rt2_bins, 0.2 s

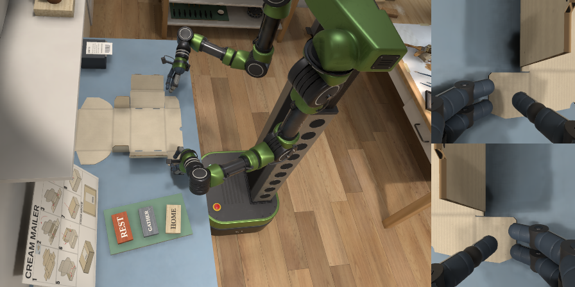R 429 -205 51, 32 44 -84, 6 -90 -44, 11, tips 0 -14 144, 12 14 145, -12 14 145. L 440 171 52, 29 -46 -84, -11 -89 45, 18, tips 0 18 145, 12 -17 146, -12 -17 146. Base. Camera 587 846 1313, -21 -50 -84, -98 14 17

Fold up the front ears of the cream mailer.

0 128 128 128 128 128 128 215 128 128 128 128 128 128 128 128 128 128 128 128 128 128 128 214 128 128 128 128 128 128 128 128 128 128 128 128
